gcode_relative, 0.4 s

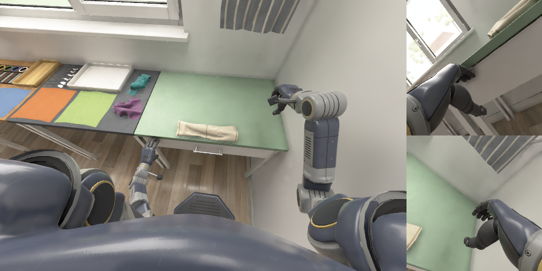R 525 -243 1069, 26 0 -97, 97 0 26, 60, tips 15 9 124, 21 84 125, 4 84 125, -12 84 122, -27 87 109. L 412 336 717, 71 0 -70, -70 0 -71, 84, tips 14 3 124, 21 -95 126, 4 -97 125, -13 -97 122, -28 -97 106. Base. Head 7 60. Camera 96 8 1495, 49 6 -87, 12 -99 0

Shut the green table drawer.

T1 G91 G1 X0.2 Y0.0 Z-0.1 A0.0 B0.0 C0.0 S59.8
T2 G91 G1 X-2.6 Y0.0 Z-0.1 A0.0 B-0.2 C0.0 S86.1
T2 M100 (index) -0.2 -0.4 -1.2
